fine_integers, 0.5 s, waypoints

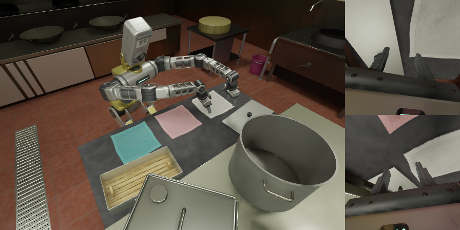R 510 186 122, 18 33 -93, -88 48 0, 59. L 593 357 122, 10 18 -98, -88 48 0, 59. Base. Camera 921 -614 892, -49 54 -69, 75 66 -1
51027,18642,12191,-14232,24049,2767,5877,59350,35741,12182,-15056,25432,1579,5889,0,0,0

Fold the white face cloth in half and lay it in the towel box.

51005,18672,12196,-14226,24040,2761,5877,59339,35765,12193,-15056,25437,1576,5889,-1481,-98,2256
